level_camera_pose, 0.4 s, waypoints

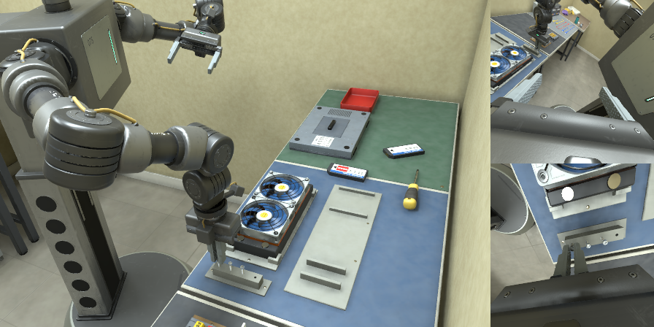R -108 665 659, 0 100 -1, 90 0 -43, 8. L -185 381 1142, -30 38 -88, -95 -24 22, 110. Base. Camera 717, -4 54 84, 100 7 0
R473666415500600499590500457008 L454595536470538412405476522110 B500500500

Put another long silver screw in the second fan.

R474656417500600499590500457000
